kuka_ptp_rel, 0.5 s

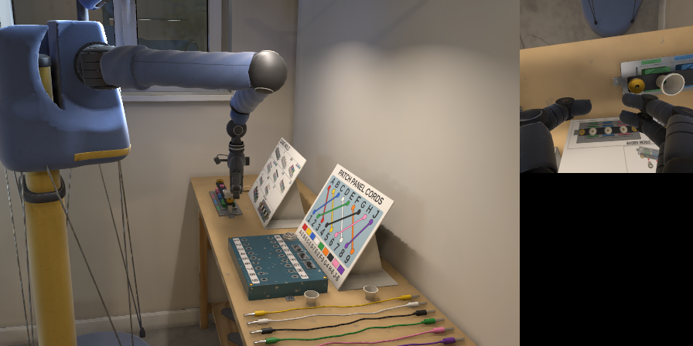R joints 95 52 -116 130 -70 -13 100, 538 -268 963, 1 1 -100, 42 91 1, 43, tips 0 -34 159, 15 32 160, -15 32 160. Torso joints 848. Base. Camera -226 -1920 1566, 45 85 -27, 89 -46 2

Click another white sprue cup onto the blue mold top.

PTP_REL {A1 3.38, A2 13.78, A3 -3.10, A4 -1.36, A5 -0.25, A6 1.62, A7 -33.07}
GRIP(43.6)
SET_torso({t1 0.9})
